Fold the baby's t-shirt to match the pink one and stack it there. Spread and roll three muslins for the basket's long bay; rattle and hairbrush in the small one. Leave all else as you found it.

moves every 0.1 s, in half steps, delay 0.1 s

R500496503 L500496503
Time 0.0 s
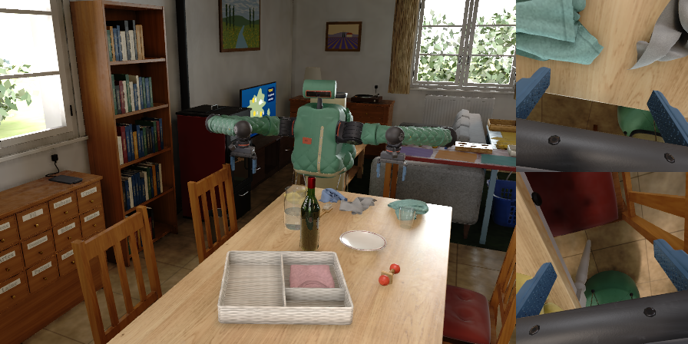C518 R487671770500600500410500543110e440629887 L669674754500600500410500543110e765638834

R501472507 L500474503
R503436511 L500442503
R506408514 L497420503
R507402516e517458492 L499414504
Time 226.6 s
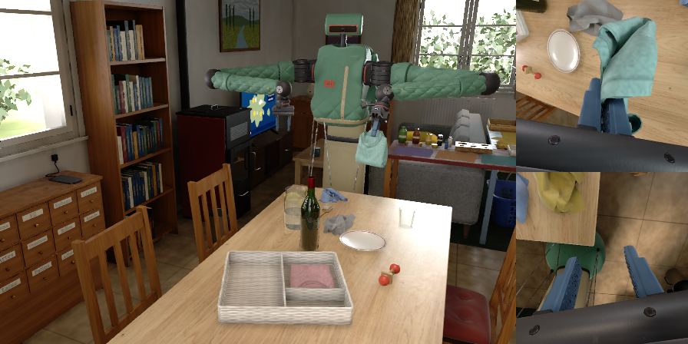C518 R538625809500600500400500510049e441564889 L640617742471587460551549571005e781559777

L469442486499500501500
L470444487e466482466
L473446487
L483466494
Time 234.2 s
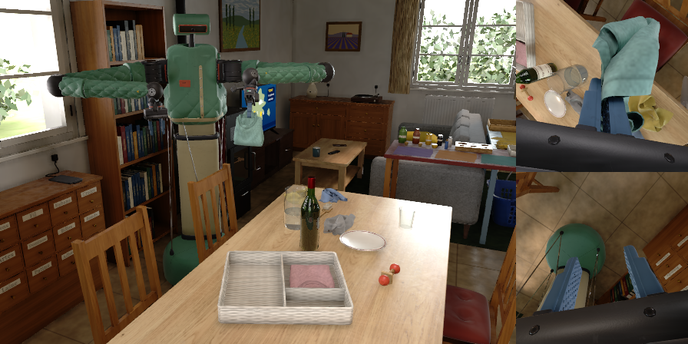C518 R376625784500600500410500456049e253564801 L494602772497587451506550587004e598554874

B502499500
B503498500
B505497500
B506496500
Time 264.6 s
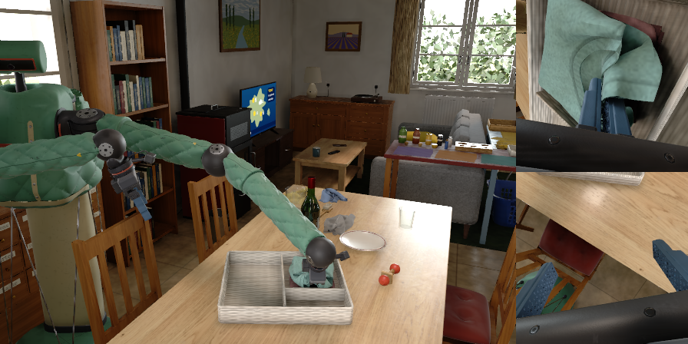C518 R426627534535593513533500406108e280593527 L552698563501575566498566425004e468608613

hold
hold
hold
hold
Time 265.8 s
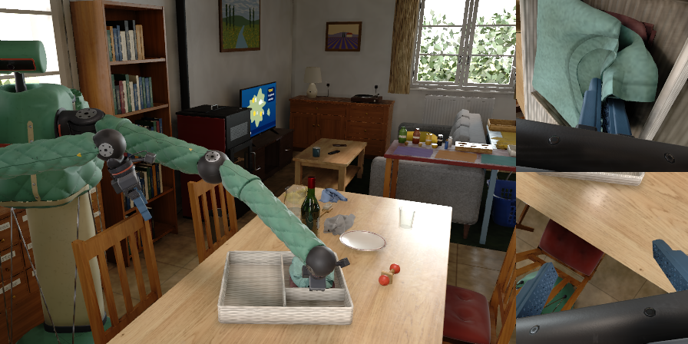C518 R426627534536593513533500406108e280593527 L552701562501572569498569428004e465613607

L494494506500500500510
L494494506500500500508
L494492506
L493496504500500500505
L494496506
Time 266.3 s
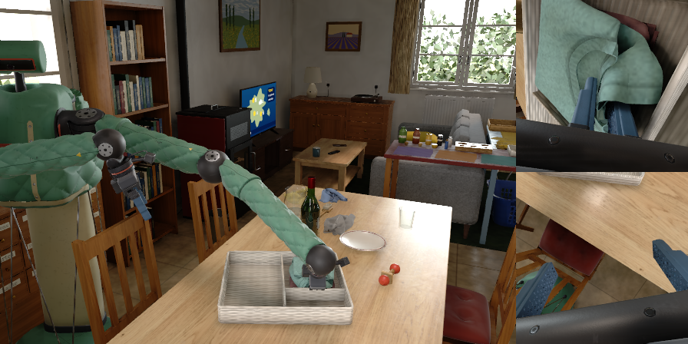C518 R426627534536593513533500406108e280593527 L552700562501572570498570428012e465612607

hold
hold
L494496503
L493496501
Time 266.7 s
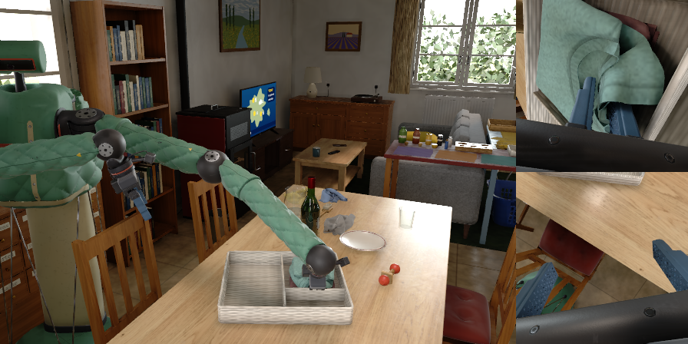C518 R426627534536593513533500406108e280593527 L552700563501572570499570428016e465613607

L493496501
L493494499
L493490496
L493488493
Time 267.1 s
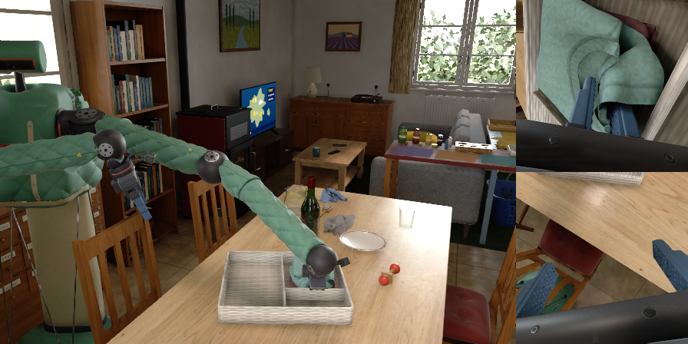C518 R426627534535593513533500406108e280593527 L552700562501572570498570428017e465613606

L494486494
L493486496
L492484497
L490484496
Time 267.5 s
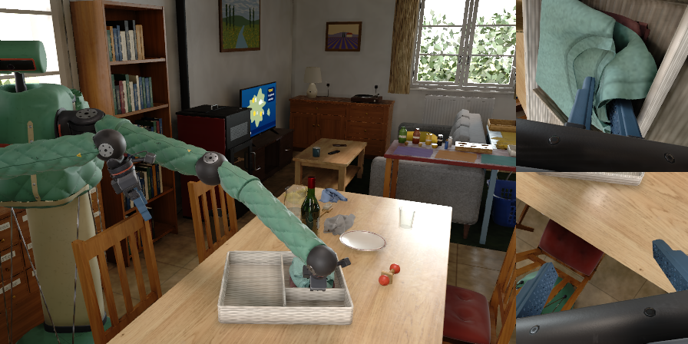C518 R426628534535593513533500406108e280593527 L552699560501572570498570428018e464613604

L490486496
L492488494
L492486494
L490486496
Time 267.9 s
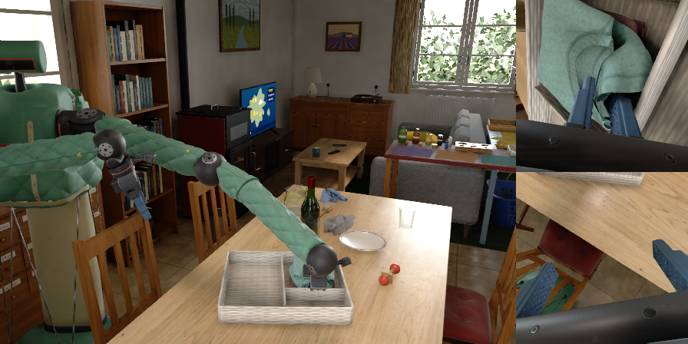C518 R426627534536593513533500406108e280593527 L552697557501572570498570428018e463613602

L490484499
L489480494
L487474490
L484472490
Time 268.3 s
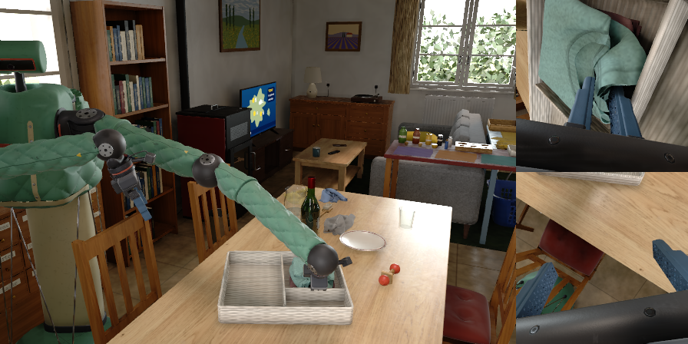C518 R426627534535593513533500406108e280593527 L552696555501572570498570428018e462613599

L484472493
L489480500
hold
L489492508
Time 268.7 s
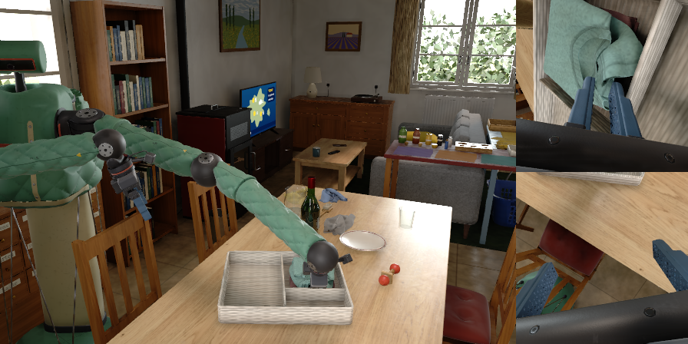C518 R426627534536593513533500406108e280593527 L552692552501572570498570428018e461612597

hold
hold
hold
L490486504494502500504e480514463
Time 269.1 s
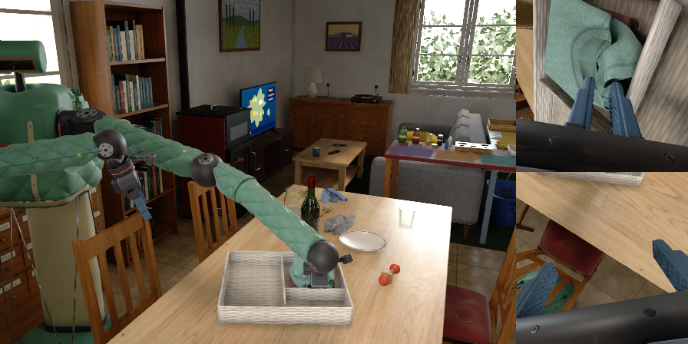C518 R426627534535593513533500406108e280593527 L552692552501572570498570428018e461612597

L493478510489500500500e499492493
L494470514486500500508
L493470516483500500500
L493466510480500500504
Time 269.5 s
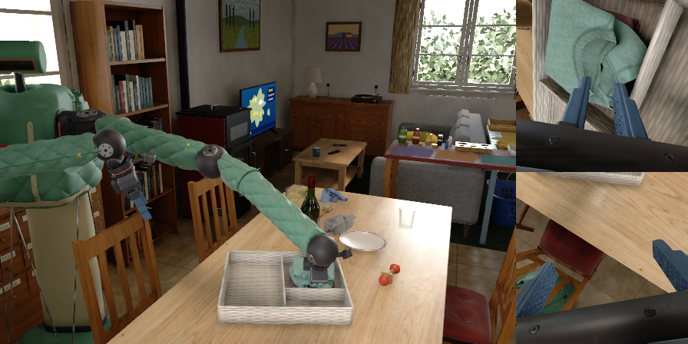C518 R426628534535593513533500406108e280593527 L552690552501575566498566425026e466605605

L496464513477500500500
L493464510477500500518
L490462521473498501500
L482458533469498506517
